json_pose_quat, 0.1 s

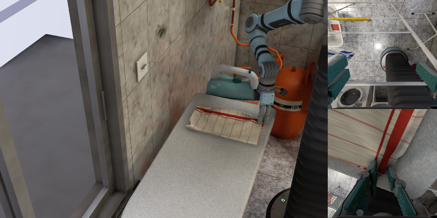R 124 -327 899, 1 1 -100, -91 -42 -1, 21. L 551 213 1292, 0 0 -100, 0 -100 0, 120. Camera 1605 -141 2008, -74 -32 -59, -38 93 -2
{"right": {"position": [0.124, -0.327, 0.899], "rotation": [0.005, -0.842, 0.540, -0.002], "gripper": 0.021}, "left": {"position": [0.551, 0.213, 1.292], "rotation": [0.000, 1.000, 0.000, 0.000], "gripper": 0.120}}

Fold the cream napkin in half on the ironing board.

{"right": {"position": [0.127, -0.326, 0.897], "rotation": [0.008, -0.842, 0.539, -0.005], "gripper": 0.016}, "left": {"position": [0.552, 0.212, 1.292]}}
